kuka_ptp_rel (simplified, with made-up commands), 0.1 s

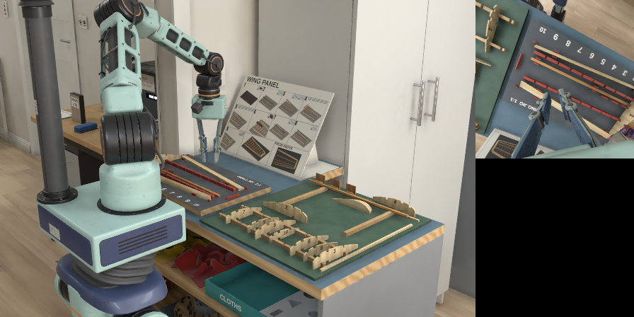R joints -65 47 -48 94 40 58 -37, 477 290 113, 0 0 -100, -66 75 0, 21. Torso joints 430. Base. Camera -592 -1081 701, 62 72 -33, 76 -65 -1

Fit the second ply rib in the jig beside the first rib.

PTP_REL {A1 2.32, A2 -1.61, A3 0.80, A4 2.08, A5 -1.35, A6 -1.32, A7 -6.66}
